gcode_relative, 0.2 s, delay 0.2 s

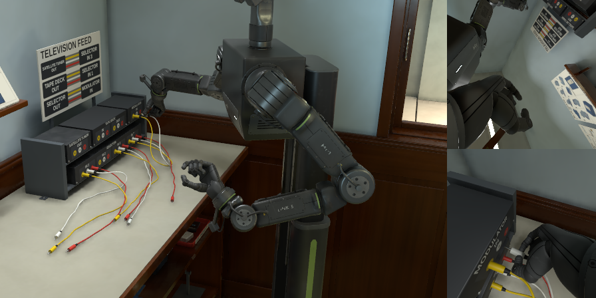R 302 -771 139, 57 4 -82, -51 -77 -39, 2, tips 15 27 91, 16 46 91, 6 37 56, -8 35 50, -18 34 46. L 286 155 291, 91 3 41, 17 89 -43, 11, tips 14 -23 91, 14 -56 92, 6 -37 63, -8 -34 56, -18 -33 50. Base. Camera 481 1547 892, -20 -91 -36, -98 20 3

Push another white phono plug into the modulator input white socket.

T1 G91 G1 X2.7 Y-1.9 Z0.2 A0.0 B0.0 C0.0 S0.4
